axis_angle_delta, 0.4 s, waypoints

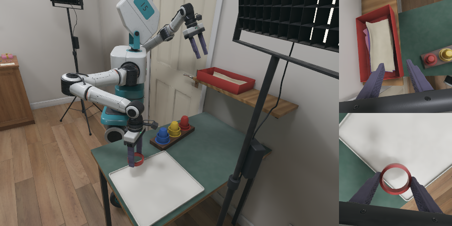R 93 -582 93, 0 -1 -100, -38 -93 1, 74. L 477 -128 490, 44 -19 -88, -80 -54 -28, 55. Base. Camera 120 -1281 723, 14 87 -48, 99 -12 8

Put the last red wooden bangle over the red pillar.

right position: 11.2 8.7 4.1; rotation: 0.12 -0.06 0.99 4.8; gripper: 6.5
base: 0.0 0.0 0.0
